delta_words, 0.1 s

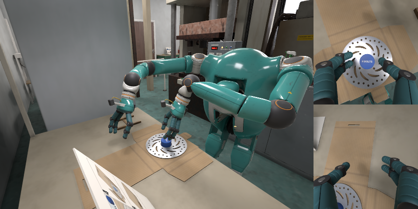R -174 352 575, -26 86 -44, -72 13 68, 76, tips 0 -47 146, 12 46 147, -12 46 147. L 28 366 593, -44 89 -7, -20 -2 98, 60, tips 0 39 145, 12 -38 147, -12 -38 147. Base. Camera 447, -1 37 93, 100 3 0

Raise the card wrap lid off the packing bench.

R left 7 up 8 tipnear 3 cw 4 tipright 4 close 22t500511500i500489500m500490500 L left 16 up 14 near 34 tipaway 6 ccw 7 tipleft 2 close 23t500489500i500511500m500511500
